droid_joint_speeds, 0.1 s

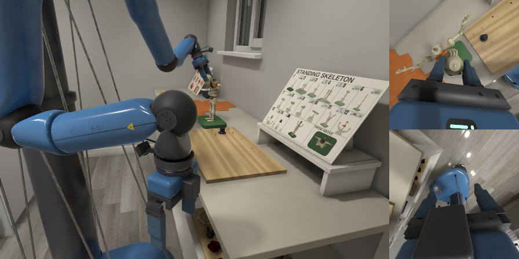R joints 5 -20 125 0 -105 18, 306 -235 138, -1 0 -100, -38 -92 0, 94. L joints 78 36 77 29 -104 85, 301 753 289, 48 0 -88, -39 -89 -22, 42. Torso joints 765. Base. Camera 381 -577 466, -11 93 -35, 99 12 2

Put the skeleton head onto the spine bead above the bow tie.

[0.00, 0.00, 0.00, 0.00, 0.00, 0.00, 0.00, 0.10, 0.18, -0.21, 0.18, 0.06, 0.86, 0.66, 0.000, 0.000, 0.000, 0.00]
